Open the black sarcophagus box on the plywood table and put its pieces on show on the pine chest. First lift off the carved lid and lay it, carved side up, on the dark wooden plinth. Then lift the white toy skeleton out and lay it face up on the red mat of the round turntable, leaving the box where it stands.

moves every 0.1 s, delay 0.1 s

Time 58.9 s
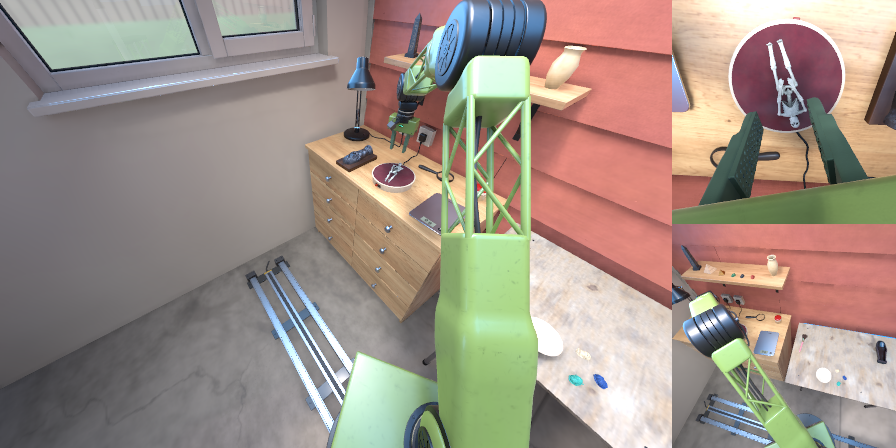C546 R570625478500600500417500556045e565518371

hold
hold
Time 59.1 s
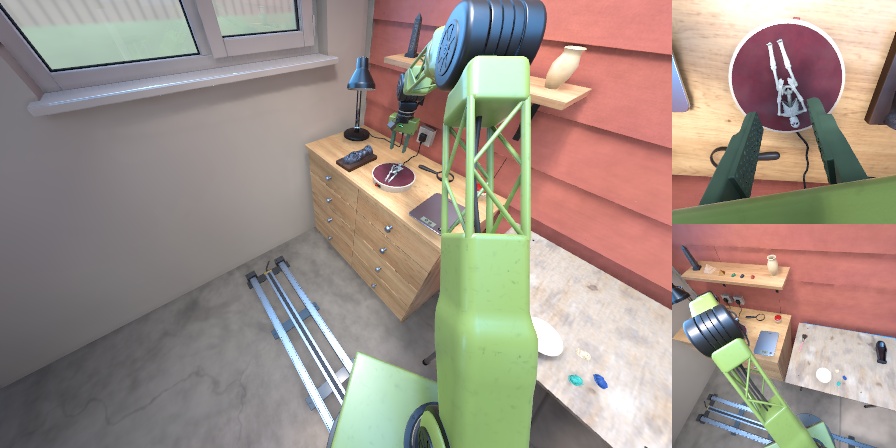C546 R570625478500600500417500556045e565518371

done
